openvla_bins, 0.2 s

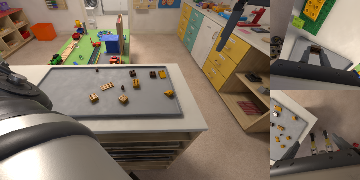R 228 -67 222, 0 70 72, 76 46 -45, 110. L -496 -3 473, 0 70 72, -28 -69 67, 30. Base. Head 40 46. Camera 429, 0 -70 -72

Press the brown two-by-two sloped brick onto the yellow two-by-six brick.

128 128 128 128 128 128 255 118 128 122 128 95 94 0 128 128 128 128 128
